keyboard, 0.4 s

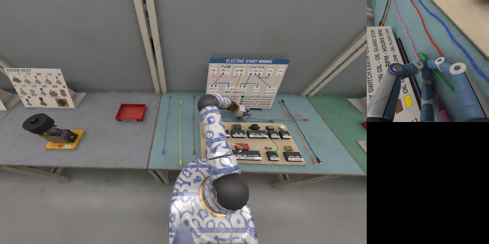R 494 756 602, 78 61 14, -61 79 -10, 0, tips 0 -8 145, 8 2 144, -8 1 144. Base. Head 0 55. Camera 770, 0 82 57, 100 0 0

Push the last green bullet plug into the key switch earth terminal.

> r9
